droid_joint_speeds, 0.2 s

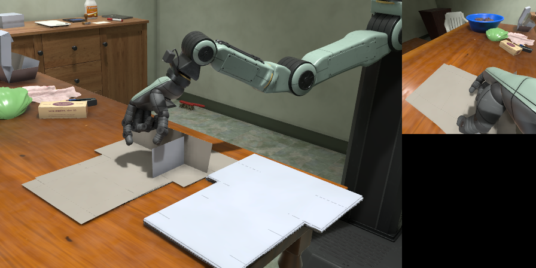R joints 17 69 45 -10 -80 75, 913 -258 862, 46 31 -83, 18 -95 -26, 45, tips 19 12 146, 20 99 147, 8 52 89, -13 48 80. Torso joints 367. Camera 1558 488 1281, -70 -61 -38, -67 74 4

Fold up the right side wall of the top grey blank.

[0.07, 0.07, -0.04, 0.04, 0.06, -0.78, 0.50, 0.009, -0.037, 0.004, -0.001, 0.048, 0.005, 0.000, 0.000, 0.000, 0.000, 0.000, 0.000, -0.001]
